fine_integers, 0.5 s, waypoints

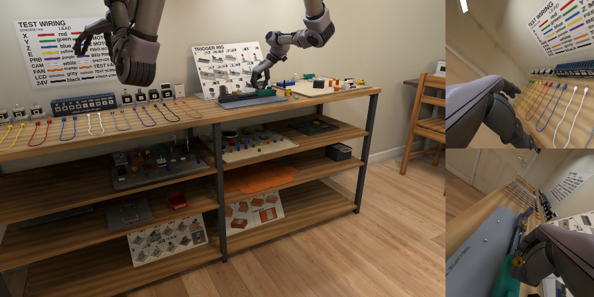R 431 -429 913, 5 1 -100, 40 91 2, 18, tips 15 30 124, 22 63 125, 5 63 126, -12 43 55, -28 40 50. L 472 334 1141, 12 23 -97, -62 -74 -25, 96, tips 15 12 123, 26 -105 124, 5 -106 125, -16 -106 122, -40 -102 103. Base. Camera -711 622 1236, 75 -52 -39, -59 -81 -5
43052,-42905,91275,6405,30265,236,1792,1541,3012,12406,2186,6266,12492,500,6342,12581,-1180,4304,5531,-2779,4031,5041,47249,33443,114068,-27148,9768,-494,9600,1503,1199,12309,2592,-10543,12443,500,-10620,12530,-1612,-10633,12169,-3972,-10202,10318,0,0,0

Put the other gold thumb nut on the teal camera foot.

43106,-42597,91248,19775,23761,-121,311,1531,4041,12123,2182,5735,12400,500,5383,12198,-1169,4308,5524,-2757,4039,5034,47238,33412,114061,-27145,9763,-494,9600,1500,1194,12310,2592,-10540,12445,500,-10616,12531,-1611,-10632,12169,-3972,-10201,10319,1,-21,0
